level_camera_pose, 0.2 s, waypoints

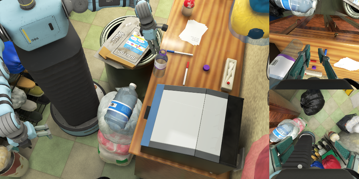R -386 969 228, 0 100 0, -88 0 -48, 120. L 122 1024 712, 33 92 -21, 22 14 96, 25. Camera 1100, 1 90 43, 100 -1 0
R404742307500600500412500452120 L531756428533592479522514596025

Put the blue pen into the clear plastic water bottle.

L533756429532593480522513597025
